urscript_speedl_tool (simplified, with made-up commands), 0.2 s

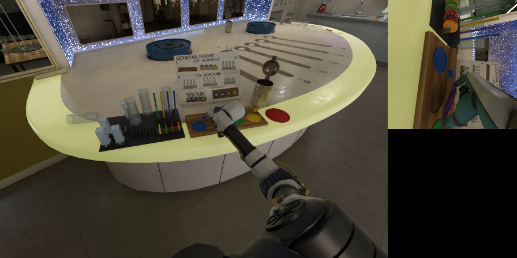R 134 536 685, 36 74 57, -84 0 54, 52, tips 14 1 125, 15 90 125, 6 45 63, -10 43 56, -22 42 51. Base. Head -35 41. Camera 595, 0 67 74, 100 0 0

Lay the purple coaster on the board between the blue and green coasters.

speedl(in_tool([0.043, 0.017, 0.043, 0.00, 0.00, 0.00]), a=5)
rq_move(159)
set_thumb([0.000, 0.000, 0.000])
set_index([0.000, 0.000, 0.000])
set_middle([0.000, 0.000, 0.000])
set_ring([0.000, 0.000, 0.000])
set_little([0.000, 0.000, 0.000])
set_base([0.000, 0.000, 0.00])
set_head([0.00, 0.00])
